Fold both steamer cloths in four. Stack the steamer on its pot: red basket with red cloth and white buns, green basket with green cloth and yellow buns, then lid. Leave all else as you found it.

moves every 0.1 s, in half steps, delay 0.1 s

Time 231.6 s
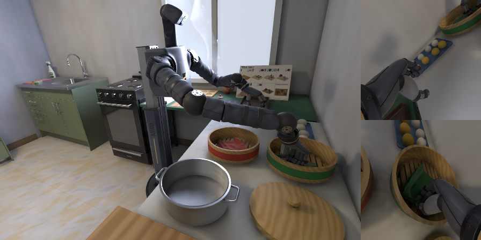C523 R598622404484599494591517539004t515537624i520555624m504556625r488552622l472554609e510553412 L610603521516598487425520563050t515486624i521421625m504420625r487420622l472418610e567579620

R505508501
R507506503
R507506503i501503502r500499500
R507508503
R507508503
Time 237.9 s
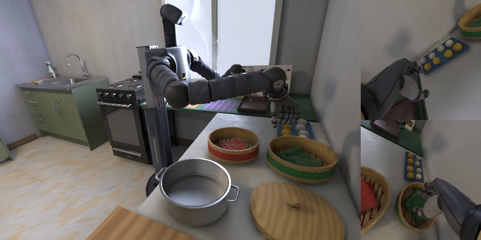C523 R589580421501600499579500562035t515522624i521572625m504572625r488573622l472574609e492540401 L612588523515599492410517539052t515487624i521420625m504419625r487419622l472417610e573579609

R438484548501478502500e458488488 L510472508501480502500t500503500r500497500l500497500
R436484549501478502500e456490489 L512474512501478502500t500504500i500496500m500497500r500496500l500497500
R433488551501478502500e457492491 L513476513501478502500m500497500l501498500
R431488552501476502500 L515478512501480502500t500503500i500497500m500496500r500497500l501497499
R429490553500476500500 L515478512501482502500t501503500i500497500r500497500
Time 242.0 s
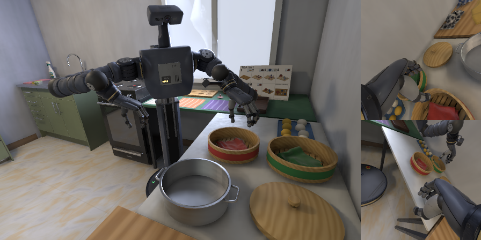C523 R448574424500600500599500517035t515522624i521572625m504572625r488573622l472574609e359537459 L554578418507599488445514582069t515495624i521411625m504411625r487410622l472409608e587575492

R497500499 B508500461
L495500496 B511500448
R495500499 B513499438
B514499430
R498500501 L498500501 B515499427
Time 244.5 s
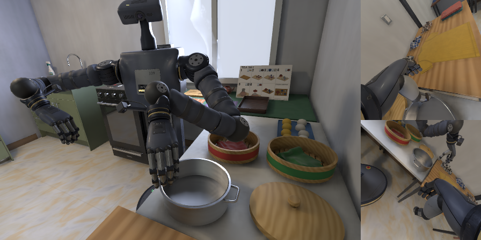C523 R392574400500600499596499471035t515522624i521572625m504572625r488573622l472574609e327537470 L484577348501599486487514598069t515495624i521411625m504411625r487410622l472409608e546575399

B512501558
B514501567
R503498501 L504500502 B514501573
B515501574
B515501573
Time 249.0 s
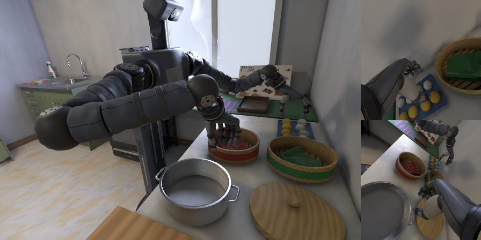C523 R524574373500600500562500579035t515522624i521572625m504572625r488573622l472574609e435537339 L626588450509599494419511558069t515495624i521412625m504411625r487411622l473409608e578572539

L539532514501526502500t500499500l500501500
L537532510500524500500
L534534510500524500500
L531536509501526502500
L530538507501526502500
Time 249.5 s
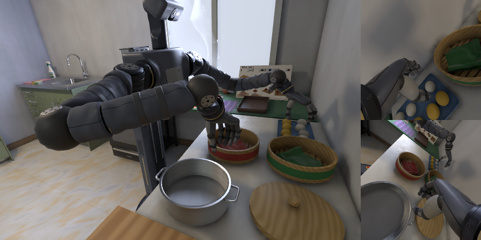C523 R524574373500600500562500579035t515522624i521572625m504572625r488573622l472574609e435537339 L636597453506600493435509576068t515495624i521412625m504411625r487411622l473410608e578570542

L530540503501526502500
L526542500501526502500
L523540500502524499500
L519536500502520499500
L513528499501514502500
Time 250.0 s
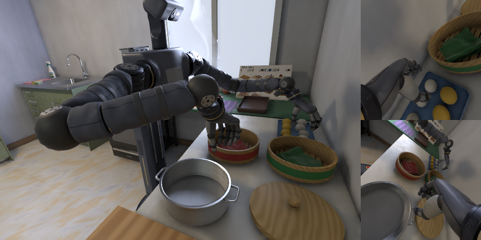C523 R524574373500600500562500579035t515522624i521572625m504572625r488573622l472574609e435537339 L643608453504600493453508588068t515495624i521412625m504411625r487411622l473410608e579571538

L509520499501510502500
hold
hold
L498500501
hold
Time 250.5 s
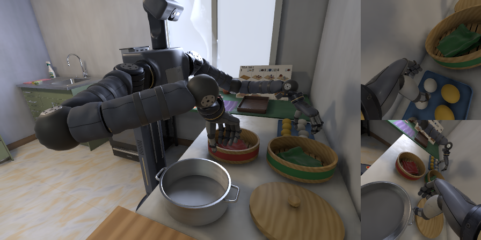C523 R524574373500600500562500579035t515522624i521572625m504572625r488573622l472574609e435537339 L644611453503600494457507590068t515495624i521412625m504411625r487411622l473410608e580571536

hold
hold
hold
L501498502
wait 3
L500506500
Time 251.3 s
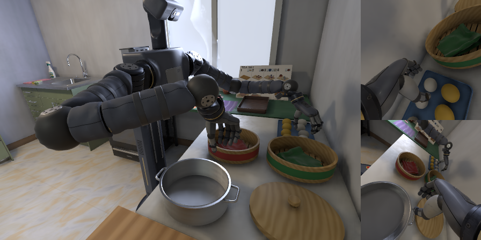C523 R524574373500600500562500579035t515522624i521572625m504572625r488573622l472574609e435537339 L644610453503600494457507590068t515495624i521412625m504411625r487411622l473410608e580571536

L500512500
L499522498
L501526497m500501500
L502532499
L502536499m501500500r500502500l500502501
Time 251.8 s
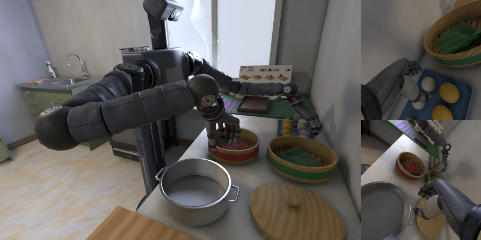C523 R524574373500600500562500579035t515522624i521572625m504572625r488573622l472574609e435537339 L644616453503600494457507590068t515495624i521412625m504412625r487411622l473410608e579573535

L500536500t500494500i500503500m500501500
L500530500t500497500m500503500r500503500
L500522500t500493500i500504500
L500516500t500501500i500501500r500501500
hold
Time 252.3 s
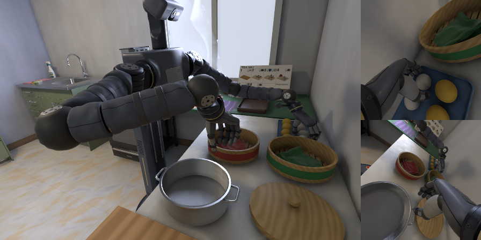C523 R524574373500600500562500579035t515522624i521572625m504572625r488573622l472574609e435537339 L644623453503600494457507590059t515489624i521415625m504414625r487414622l473412609e578576534

hold
Lt500501500
hold
Lt500496500i500505500m500504500r500504500l500502500
Lt500495500m500505500r500505500l500503500
Lt500495500i500505500m500505500r500505500l500503500
Lt500496500i500505500m500505500r500505500l500503500
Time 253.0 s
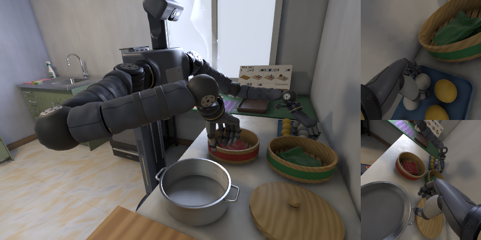C523 R524574373500600500562500579035t515522624i521572625m504572625r488573622l472574609e435537339 L644624453503600494457507590053t515487624i521420625m504419625r487419622l473415610e578576534

Lt500496500i500505500m500505500r500505500l500503500
Lt500496500i500505500m500505500r500505500l500503500
Lt500496500i500505500m500505500r500505500l500503500
Lt500501500i499500500m500505500r500505500l500503500
Li500499500m500502500r500505500l500503500
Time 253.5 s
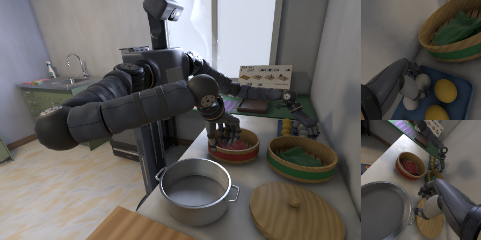C523 R524574373500600500562500579035t515522624i521572625m504572625r488573622l472574609e435537339 L644624453503600494457507590044t515485625i521425625m504426625r487427622l473420610e578576534

Lt500495500i500502500m500500499r500504500l500509500
Lt500492499i500504499
Lt500492499
Lm500502500r500501500
Li500504500m500503500l500501500
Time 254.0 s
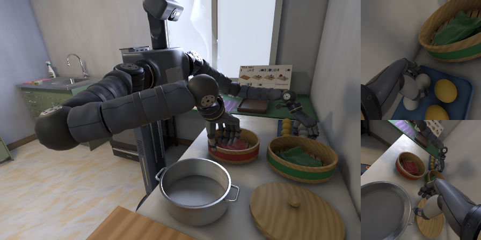C523 R524574373500600500562500579035t515522624i521572625m504572625r488573622l472574609e435537339 L644624453503600494457507590042t515482624i521425625m504425625r487431622l473429610e578576534

Lt500496500
L500498500
L497488499
L497474499t500493499i500504500m500503500r500502500l500502500
L496458500
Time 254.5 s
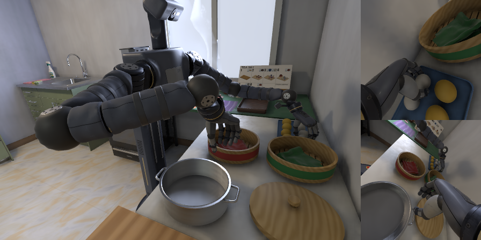C523 R524574373500600500562500579035t515522624i521572625m504572625r488573622l472574609e435537339 L644621453503600494457507590041t515482625i521427626m504427625r487432622l473430610e578575534

L492448502
L474440504502494499500
L455436504502486499500e499480540
L439442504501480502500
L429454503502478503500
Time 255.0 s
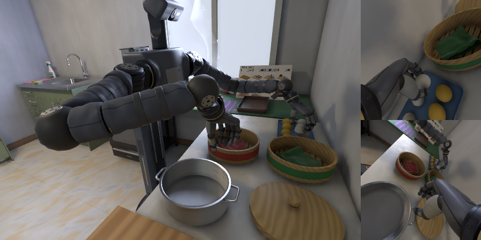C523 R524574373500600500562500579035t515522624i521572625m504572625r488573622l472574609e435537339 L635606454504600495450506586039t515481624i521427626m504427626r487433622l473431610e578571543

L428472502502476503500
L430484501501476502500
L428492497501476502500
L426494494502476503500
L422496491503476505500
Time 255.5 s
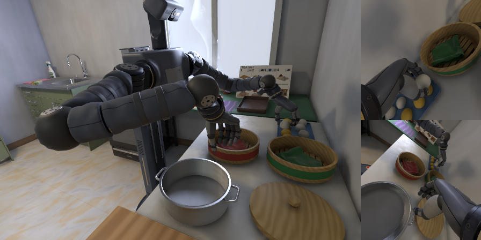C523 R524574373500600500562500579035t515522624i521572625m504572625r488573622l472574609e435537339 L616601454503600497432505573039t515481624i521427626m504427626r487433622l473431610e574572548

L420496492502476503500
L418496492502476503500
L417496490504474502500
L418498489504474502500t501494499i500505499m500503499r500501500l500501500
L418500489502476503500
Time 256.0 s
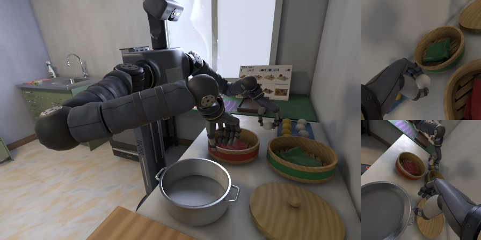C523 R524574373500600500562500579035t515522624i521572625m504572625r488573622l472574609e435537339 L594600452502600499416502555038t515481624i521428626m504428625r487433622l472431610e571580542

L418500492502478503500
L419500494501478502500
L417504495503476501500
L418508492501476502500e488528442
L430506489501482502500e539472457
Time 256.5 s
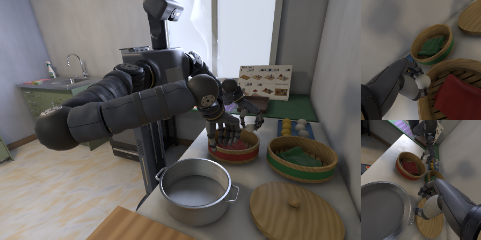C523 R524574373500600500562500579035t515522624i521572625m504572625r488573622l472574609e435537339 L572601450500600499406501535038t516481624i521428626m504428625r488434622l472432610e566589529

L447506490500488500500e593408464
L460508499501488502500e607378460
L461512505502488503500e585382448
L453514508504490502500e563394431
L444520511503492501500e544412419
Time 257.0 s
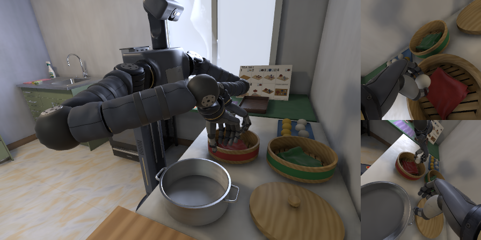C523 R524574373500600500562500579035t515522624i521572625m504572625r488573622l472574609e435537339 L559604450501600499403501525037t516481624i521428625m504428625r488434622l472432610e588563516

L443536518501494502500e519452432
L449550520501498502500e501488448
L463558516e496502463
L477554509e495504473
L489544505e494508487
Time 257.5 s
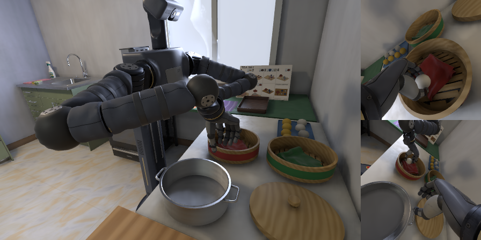C523 R524574373500600500562500579035t515522624i521572625m504572625r488573622l472574609e435537339 L548616454501600500403501523037t516481624i521429625m504428625r488434622l472432610e589558503

L494532501e495510496
L499518503
hold
L500500500
hold
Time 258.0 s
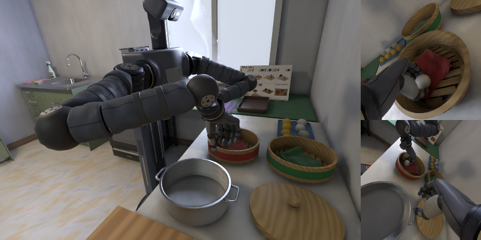C523 R524574373500600500562500579035t515522624i521572625m504572625r488573622l472574609e435537339 L547621454500600500403500523037t516481624i521429625m504428625r488434622l472432610e589560502

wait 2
L500498500t500497500i500502500m500501500
Lt500501500i500501500m500501500
L502496499t500502500i500498500m500498500r500498500l500498500
L501492497t500500499i500499500m500499500r500499500l500499500
L502480499t500501500i500498500m500498500r500498500l500498500
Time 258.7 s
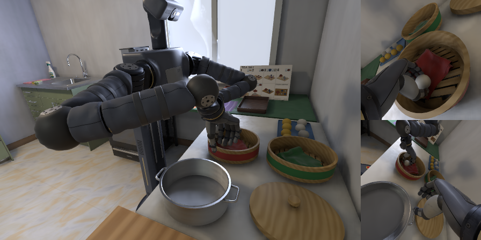C523 R524574373500600500562500579035t515522624i521572625m504572625r488573622l472574609e435537339 L547620454500600500403500523040t515483624i521427626m504427625r487433622l472431610e589559502

L502468499t500499500i500500499l500499500
L504456500t500509500i500490500m500491500r500489500l500487500e512464488
L508448498t500512500i500486500m500486500r500481500l500481500e516444481
L517450494500502500500t500510500l500483499e519430489
L528458492500504500500r500490500e519426505
